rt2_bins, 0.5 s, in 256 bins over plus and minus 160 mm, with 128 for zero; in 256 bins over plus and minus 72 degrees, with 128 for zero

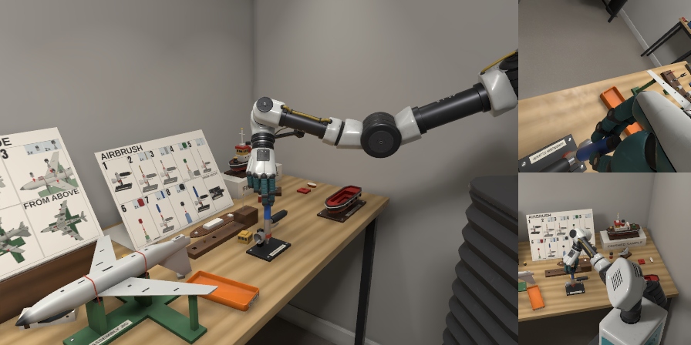R 570 -312 156, 0 0 -100, 8 100 0, 9, tips 16 34 124, 24 56 125, 7 59 125, -10 43 56, -22 42 50. Base. Camera 641 625 538, -5 -95 -31, -100 5 0

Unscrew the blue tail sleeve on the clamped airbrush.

0 128 128 128 128 128 140 255 127 128 128 128 128 128 128 128 128 128 128 128 128 128 128 128 128 128
